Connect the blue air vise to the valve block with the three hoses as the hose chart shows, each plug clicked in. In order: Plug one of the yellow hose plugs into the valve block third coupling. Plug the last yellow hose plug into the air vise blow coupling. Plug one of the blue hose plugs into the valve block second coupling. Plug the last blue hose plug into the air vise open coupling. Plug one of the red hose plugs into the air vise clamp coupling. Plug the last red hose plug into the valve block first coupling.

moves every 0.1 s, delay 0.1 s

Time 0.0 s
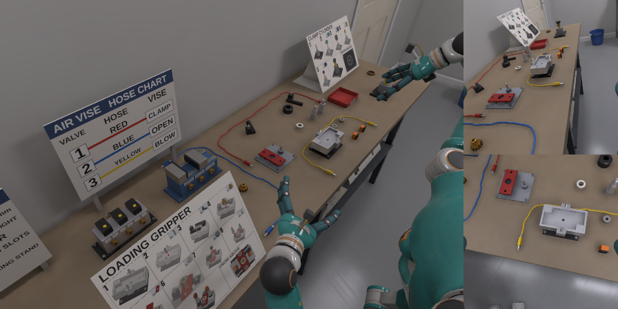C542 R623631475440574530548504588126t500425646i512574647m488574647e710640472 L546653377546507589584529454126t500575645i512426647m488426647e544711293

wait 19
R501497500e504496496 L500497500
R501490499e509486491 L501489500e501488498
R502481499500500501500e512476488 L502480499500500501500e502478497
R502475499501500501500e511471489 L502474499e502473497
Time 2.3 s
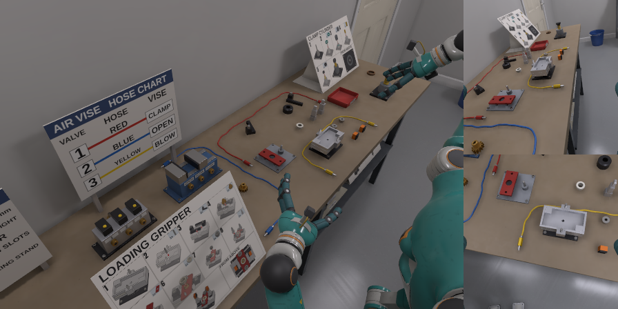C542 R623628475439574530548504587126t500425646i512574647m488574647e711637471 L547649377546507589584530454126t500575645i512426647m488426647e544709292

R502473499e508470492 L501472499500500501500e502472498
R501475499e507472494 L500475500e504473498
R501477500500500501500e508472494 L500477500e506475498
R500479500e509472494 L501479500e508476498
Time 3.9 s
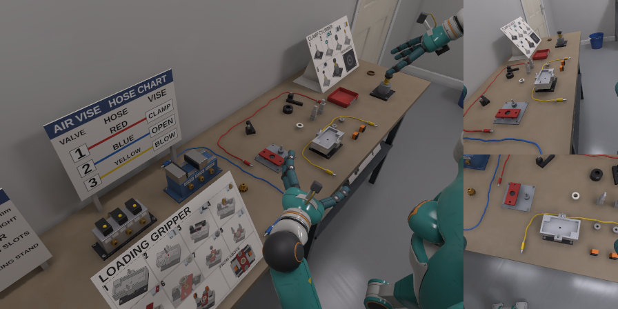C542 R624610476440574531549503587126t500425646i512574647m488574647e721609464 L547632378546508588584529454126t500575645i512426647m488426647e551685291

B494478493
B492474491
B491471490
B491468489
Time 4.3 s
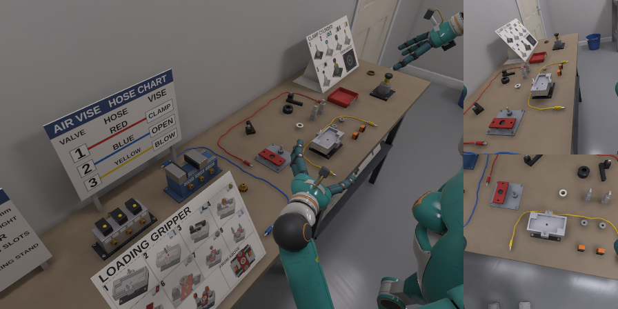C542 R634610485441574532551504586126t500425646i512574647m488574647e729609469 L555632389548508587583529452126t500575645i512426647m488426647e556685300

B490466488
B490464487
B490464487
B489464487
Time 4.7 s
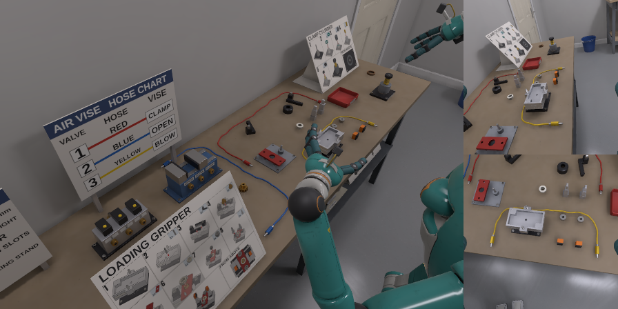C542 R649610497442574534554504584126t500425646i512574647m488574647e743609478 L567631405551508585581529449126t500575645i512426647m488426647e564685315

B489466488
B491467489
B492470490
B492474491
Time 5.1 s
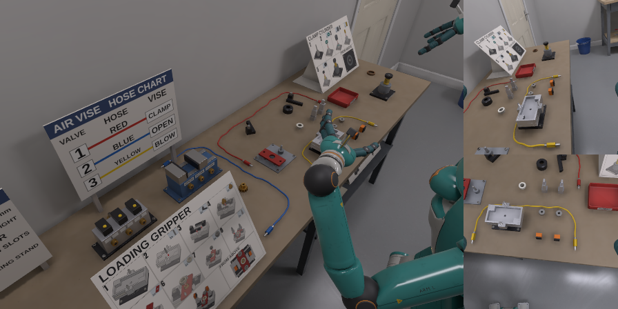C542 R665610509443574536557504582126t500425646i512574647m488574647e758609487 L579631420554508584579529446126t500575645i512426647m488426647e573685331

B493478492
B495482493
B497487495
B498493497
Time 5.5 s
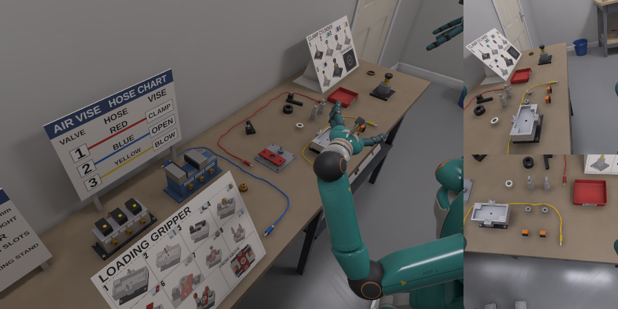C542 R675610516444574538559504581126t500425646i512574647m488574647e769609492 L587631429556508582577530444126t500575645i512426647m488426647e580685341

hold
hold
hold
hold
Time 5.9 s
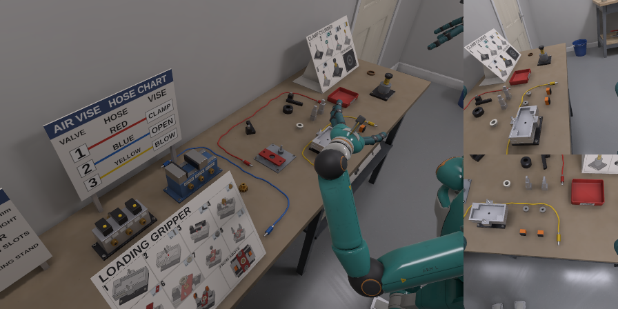C542 R676610517444574538559504580126t500425646i512574647m488574647e771609493 L588631429557508582577529444126t500575645i512426647m488426647e581685343

hold
hold
hold
R499503500499502501500t500501500i500499500m500499500 L500500500492499488500t500498500i500502500m500502500
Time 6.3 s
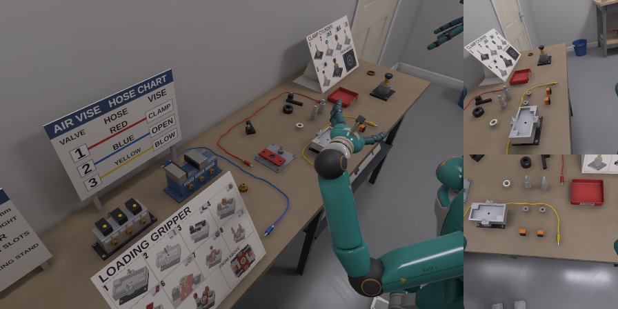C542 R676610517444574538559504580126t500425646i512574647m488574647e771609493 L588631430557508582577529444126t500575645i512426647m488426647e581685343

R499506502497504501500t500510500i500490500m500490500e499504504 L500500500484498476500t500490500i500510500m500510500
R499510503495507502500t500512500i500488500m500488500e498506507 L500500500477497466500t500488500i500512500m500512500
R498514504494509503500t500511499i500489499m500489499 L500500500473496459500t500489500i500511500m500511500
R497516505493511503500t500508499i500490499m500490499 L500500500471496456500t500492500i500511500m500511500
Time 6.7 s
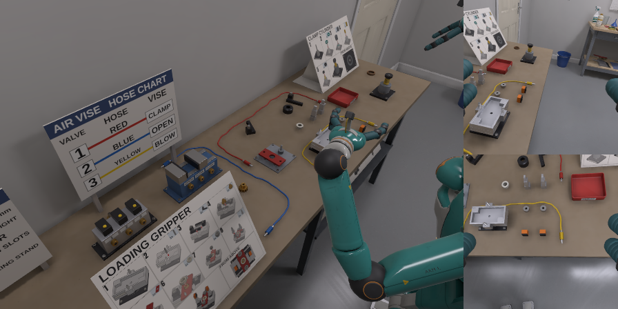C542 R676614518445574538565510575111t500435646i512563647m488563647e770610495 L588631430557508582582482445111t500565646i512437647m488437647e580683339

R497517505493511503500t500506500i500489500m500489500 L500501499470496455500t500494500i500511500m500511500
R497517505493511503500t500506500i500488500m500488500 L499501499470496455500t500495500i500511500m500511500
R498517505492512503500t500506500i500487499m500487499e500502501 L500500500470496455500t500494500i500511500m500511500
R498517505492512504500t500507500i500488495m500488495e499506506 L500500500470495455500t500493500i500511496m500511496
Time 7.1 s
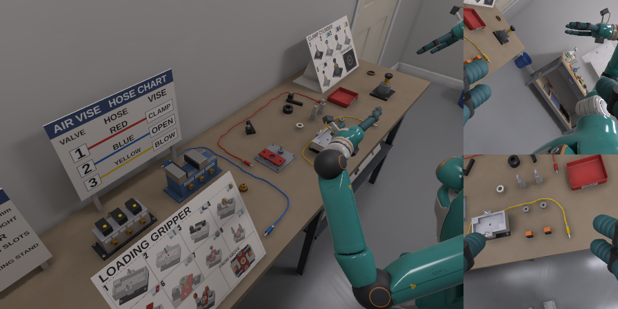C542 R675621520448576539576520561090t500443646i512550647m488550647e771609492 L588631430557508582548416475091t500557646i512449647m488449647e578677331

R497517505493512504500t500508500i500488489m500488489e499503503 L500500500470495455500t500492499i500511491m500511491
R497517505494512503500t500509500i500487486m500487486e500498499 L500500500471496456500t500492499i500513485m500513485
R497518505493512503500t500509496i500489489m500489489 L500501499471496456500t500491496i500512487m500512487
R497516505493512504500t500509492i500495494m500495494 L499499499470496455500t500491493i500511492m500511492
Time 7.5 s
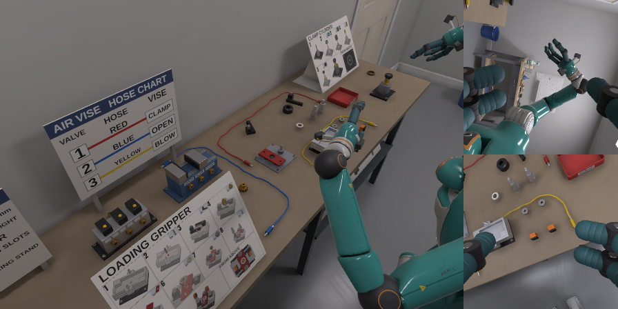C542 R673629522452578540585530543063t500453645i512533634m488533634e771610494 L588631430557508582484403520065t500548645i512466636m488466636e577669324

R497517505493512504500t500509489i500497498m500497498 L500500500471496456500t500491490i500510497m500510497e499474485
R497517505494512504500t500512487i500497499m500497499 L500500500474496461500t500487487i500506499m500506499
R498517505494512504500t500511491 L500501500478497468500t500489491i500505500m500505500
R498517505494512504500t500506498 L500503501485498481500t500491494i500504500m500504500
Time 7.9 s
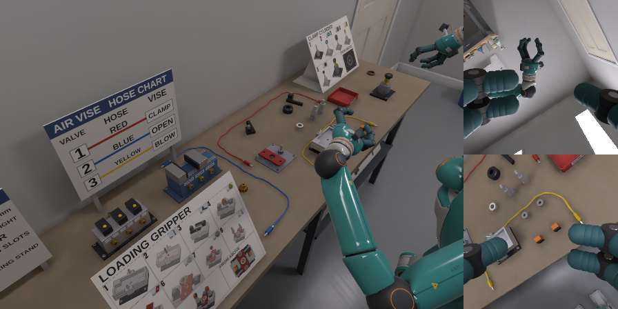C542 R672636525454579541589539524044t500467632i512528631m488528631e771609493 L588631430556508582433447551040t500533633i512476630m488476630e576658317

R497517505494512504500t500505503i500492498m500492498 L500506503491498493500t500494498i500503500m500503500
R497518505493512504500t500497501i500499500m500499500 L502510505492498497500t500495500
R497518505493512504500t500500498i500501501m500501501 L503513507489497498500t500496500i500499500m500499500
R497517505494512504500t500501497 L503516508486496497500t500495499i500501499m500501499
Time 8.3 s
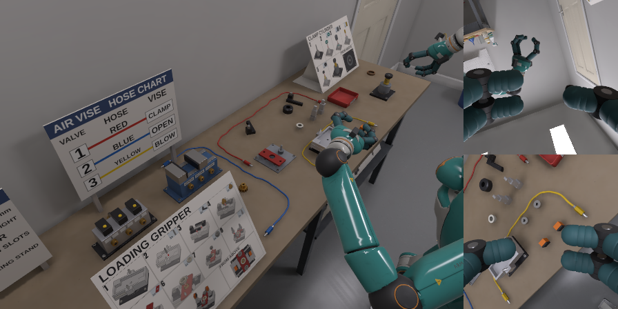C542 R671644527457580541589546502037t500470632i512524630m488524630e770607493 L588635431555514582425465556029t500525629i512479630m488479630e576654316

R497517505494512504500 L503518510485496496500t500497500i500500501m500500501
R497517505494512504500i500501500m500501500 L502520510484495496500t500499500i500502500m500502500
R497517505494512504500 L502520510484494497500i500500501m500500501
R497517505494512504500 L503519510484493497500
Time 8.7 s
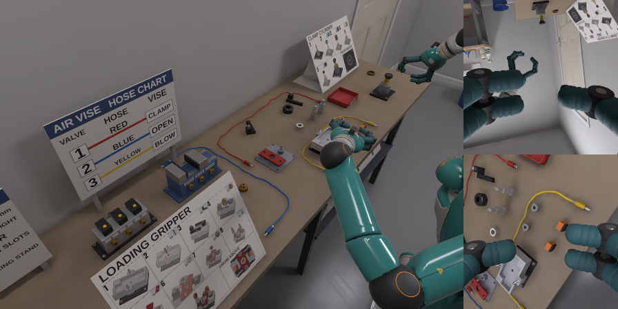C542 R670652529460582542584551482037t500472630i512527631m488527631e767606495 L589643436550530581420482557026t500522629i512480631m488480631e575647318

R497517504494512503500 L503519510484492497500i500499500m500499500
R497517504494512504500 L503519510485491497500
R497517505494513504500 L503519510485491497500
R497517505494513504500 L503519510485491497500
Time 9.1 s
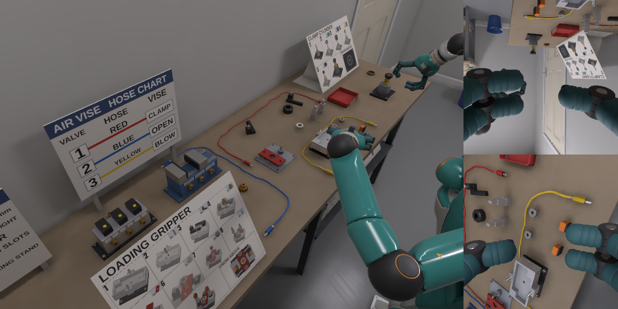C542 R669659531463583541576553462037t500472630i512527631m488527631e765605498 L591653440542547578413499548027t500522629i512479631m488479631e573640322

R497517505494512504500 L503520510486490497500
R497517505494512504500 L504520510486489497500
R497517505494512504500 L504520511486489498500
R497517505495512503500 L503519511487488498500
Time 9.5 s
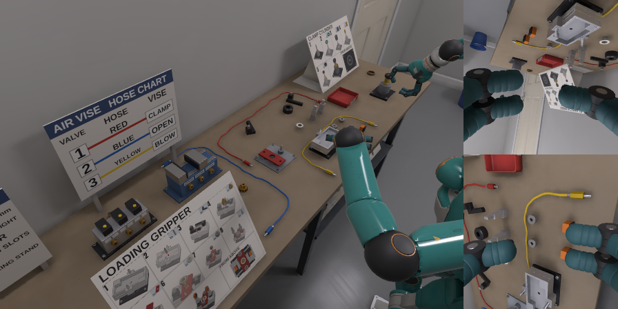C542 R668667533466585541564553443037t500472630i512527631m488527631e761606501 L592662444533561572406512533027t500522629i512479631m488479631e572634328

R497517505495513503500 L503520511487488498500
R497517505494513504500 L503520510488487499500
R497517505494513504500 L504520510488487499500
R498517505495512503500 L504519511489486499500
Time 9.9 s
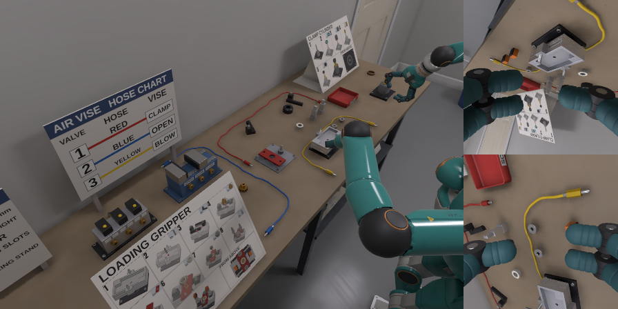C542 R666674536469586540548550428037t500472630i512527631m488527631e757608506 L593671449522574564402519512027t500522629i512479631m488479631e571629337

R498517505495513503500 L503520511489486500500
R497517505495513504500 L504520511490486500500
R497517505495513504500 L504520511490485500500e502491530
R497517504495513503500 L503520511490485501500
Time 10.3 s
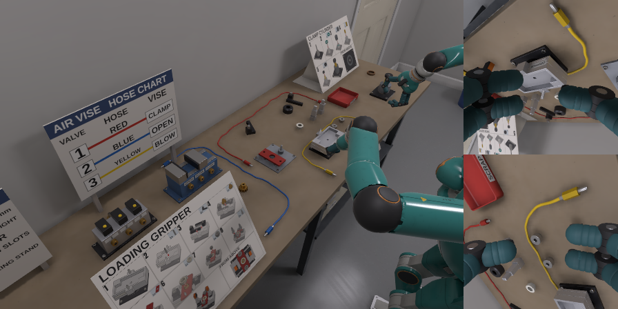C542 R665682538472588539530546417037t500472630i512527631m488527631e754610510 L594680454510583555403519488027t500522629i512479631m488479631e570626348

R497517505495513503500 L503520511491485501500
R497517505495513503500 L504522510492484501500
R497516504496513504500 L503519510493484502500
R497516504496512503500 L503518509494486503500
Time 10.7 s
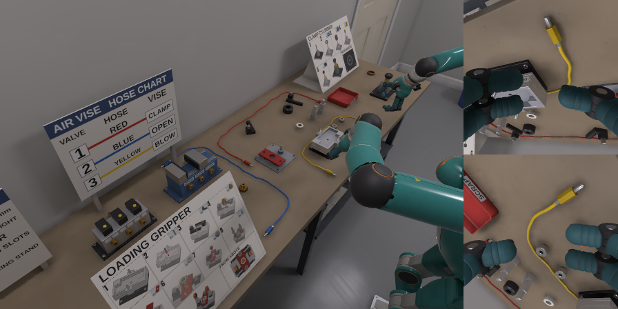C542 R664690540476590537511541409037t500472630i512527631m488527631e750614514 L595689458497590544408514463027t500522629i512479631m488479631e572624362

R497516505496512503500 L503516509495488503500
R498514504497510503500 L503513507496490502500
R498510503497508502500 L502509505497492501500
R498507501498506501500 L501507503498494501500
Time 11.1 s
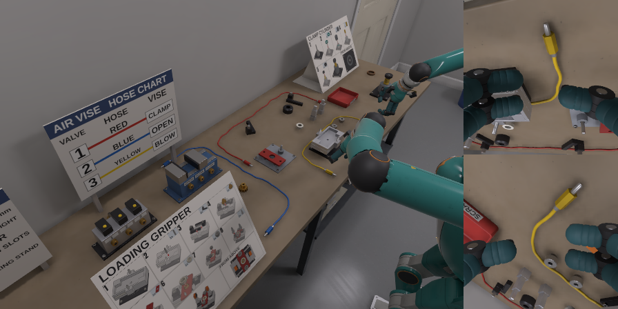C542 R663696542478590537493536407037t500472630i512527631m488527631e746618518 L596696461487593535415508447027t500522629i512479631m488479631e575625374

R499504501499504501500 L500506503498496501500
R500502501 L501503502499498501500
hold
hold
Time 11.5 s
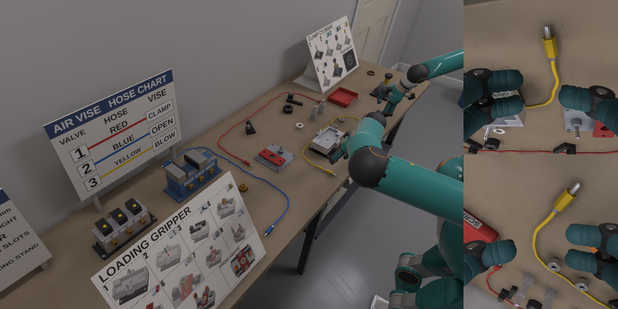C542 R663698542479591536488534407037t500472630i512527631m488527631e745619519 L596698463483593533418506442027t500522629i512479631m488479631e576626378

hold
R499502500498500499500t500498500i500502500m500502500 L499503500499499498500e501498502
R499505500496501498500 L498506501497497497500e502500505
R498510501493502496500 L496509503494495496500
R497513503490502495500 L494512504492493494500
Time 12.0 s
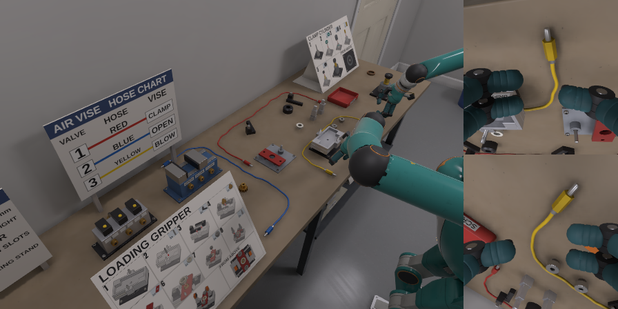C542 R663699542480592534488532406040t500471630i512528631m488528631e744620519 L596699462485594530420506441027t500522629i512479631m488479631e577625379

R496516503488502494500 L493515505491492493500
R497516502487503493500 L493516505490491493500
R497515501488503493500 L494515504490491493500
R497514501490502494500 L495513504491492494500
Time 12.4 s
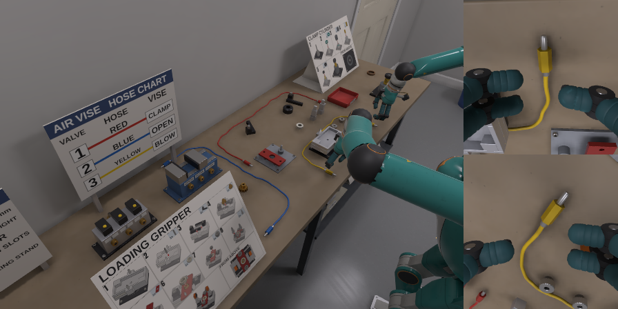C542 R662705543490598518487516402041t500471630i512529631m488529631e738626523 L594705464492598516428505431027t500522629i512479631m488479631e579630385

R498513501491502495500 L495511504493493496500
R499513501492502495500 L496511503494494497500
R499516501494501497500 L497515502495496497500
R499519501496501498500 L497520501496497498500
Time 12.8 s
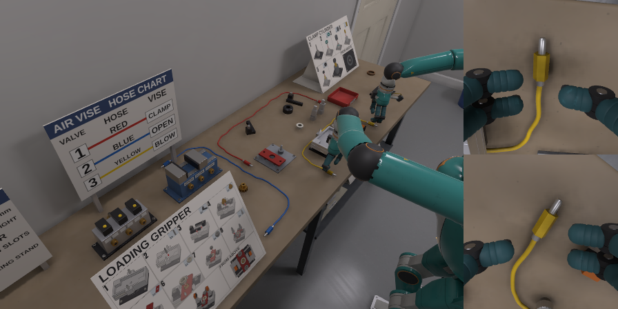C542 R661711543498600503484503401041t500471630i512529631m488529631e732633526 L592710466498600504436502423027t500522629i512479631m488479631e582635392

R499519501 L499520501
R499516500 L500516501
R501512500 L500512500
R501508499 L500508499
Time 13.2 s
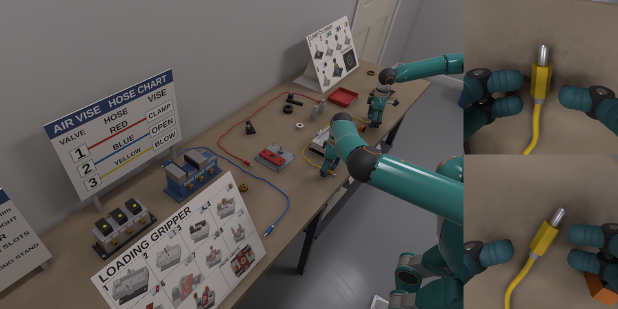C542 R660719543500600500484500401041t500471630i512529631m488529631e729637528 L591719466500600500438500421027t500522629i512479631m488479631e584641395

R500504500 L500504500
hold
hold
Rt500506500i500496500m500496500 Lt500496500i500504500m500504500
Ri500495500m500495500 Lt500495500
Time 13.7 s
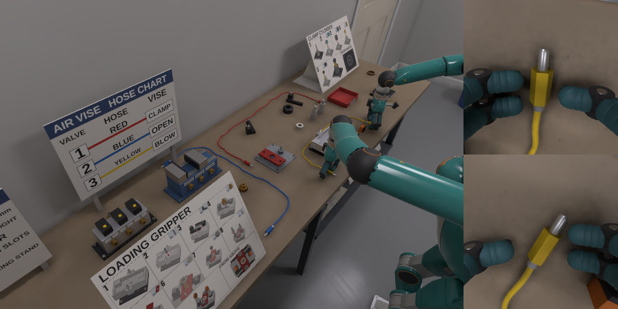C542 R661721543500600500484500401041t500471630i512529630m488529631e729638528 L591720466500600500438500421026t500522629i512479630m488479630e584642395

Rm500495500 Li500504501m500505501
Ri500495500m500495500 Lt500497501i500504501m500504501
Rt500501500i500495500m500495500 Lt500498501i500504501m500504501
Rt500501500i500495500m500495500 Lt500497500i500505500m500505500
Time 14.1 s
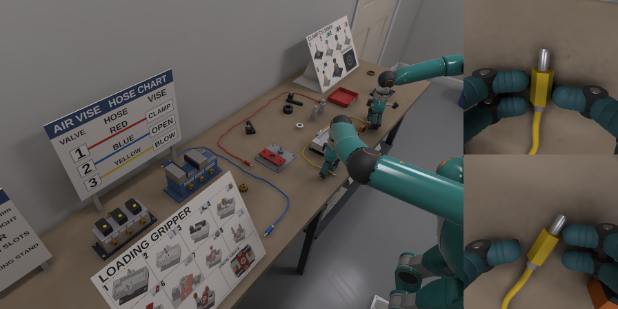C542 R661721543500600500484500401030t500476630i512524630m488523630e729638528 L591720466500600500438500421017t500518629i512483630m488484630e584642395

Rt500502500i500495500m500495500 Lt500497500i500505500m500505500
Rt500503500i500495500m500495500 Lt500501500i500500501m500505500
Rt500504500i500495500m500495500 Lt500498499i500502499m500502499
Rt500504500i500495500m500495500 Lt500490494i500508496m500507496
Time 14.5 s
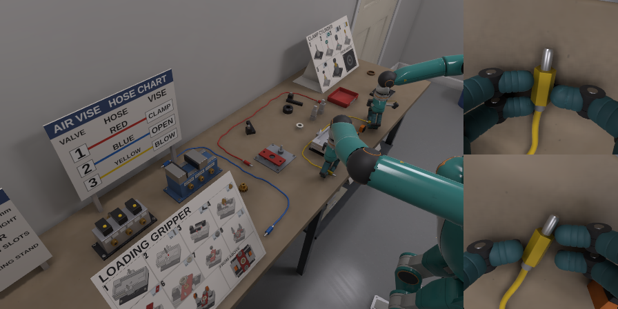C542 R661721543500600500484500401023t500478630i512518630m488518630e729638528 L591720466500600500438500421012t500516630i512487631m488488631e584642395

Rt500499500i500501500m500495500 Lt500483489i500514492m500512492
Rm500495500 Lt500482487i500515491m500514491
Rm500495500 Lt500482488i500516491m500515491
Rm500495500
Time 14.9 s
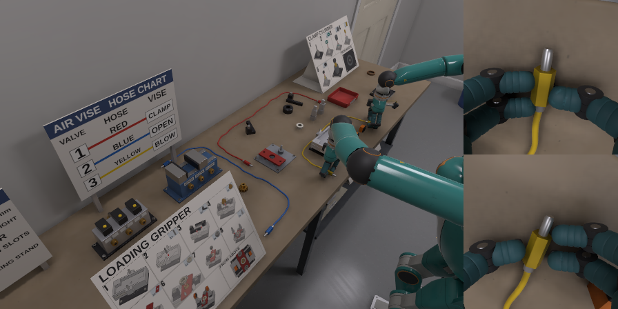C542 R661721543500600500484500401019t500479630i512517630m488512630e729638528 L591720466500600500438500421008t500514628i512488629m488490629e584642395

Rt500499500m500495500
Rm500495500 Lt500483490
Rt500510497i500494498m500495497
Rt500518491i500488494m500491493
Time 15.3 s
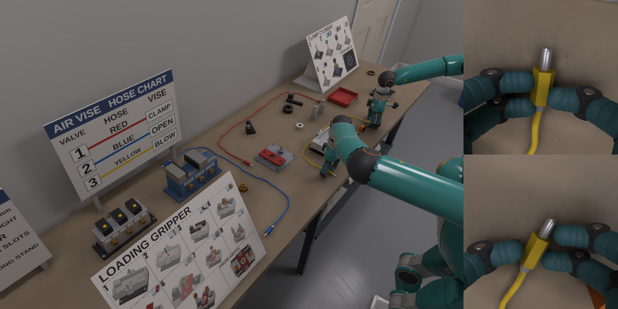C542 R661721543500600500484500401018t500478630i512518630m488507631e729638528 L591720466500600500438500421007t500513627i512488629m488490629e584642395

Rt500523486i500484491m500487489
Rt500519489i500487493m500485490
Rt500518489i500486493m500483489
Rt500518489
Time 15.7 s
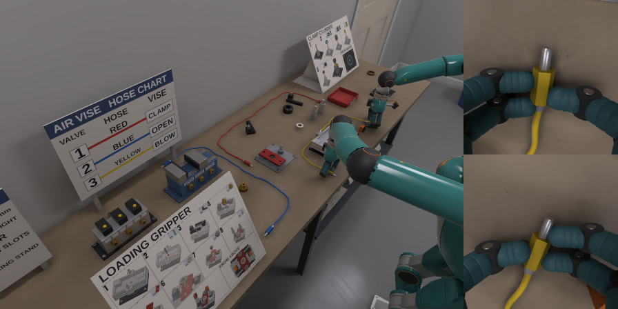C542 R661721543500600500484500401009t500484628i512513629m488507630e729638528 L591720466500600500438500421007t500513627i512488630m488490629e584642395

hold
hold
R501499502
R503498503
R506498505t500517489i500488493m500484490
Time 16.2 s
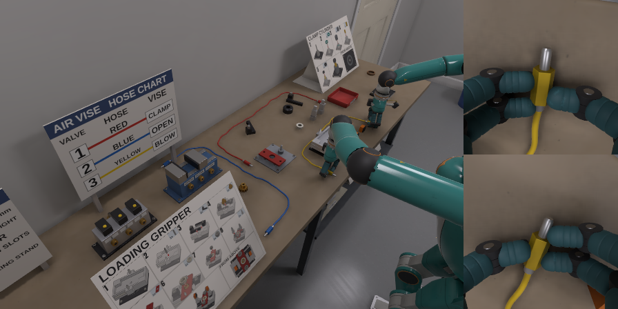C542 R661720544500600500484500401009t500484629i512513629m488507630e729638528 L591720466500600500438500421007t500513627i512488630m488490629e584642395

R507498507t500513492i500490495m500487492
R507499507t500513493i500491496m500487493
R507500506i500491495
R505501504
